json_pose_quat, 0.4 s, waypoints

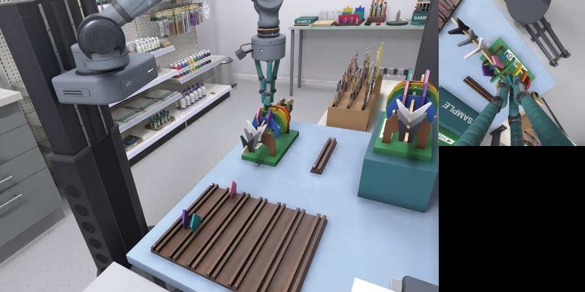R 534 160 971, -2 0 -100, -97 23 2, 11. Base. Camera 696 -759 1342, -31 81 -49, 95 30 -9
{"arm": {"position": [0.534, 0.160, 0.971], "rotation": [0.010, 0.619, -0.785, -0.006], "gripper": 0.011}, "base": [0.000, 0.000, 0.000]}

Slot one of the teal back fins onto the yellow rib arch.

{"arm": {"position": [0.534, 0.160, 0.967], "gripper": 0.000}}
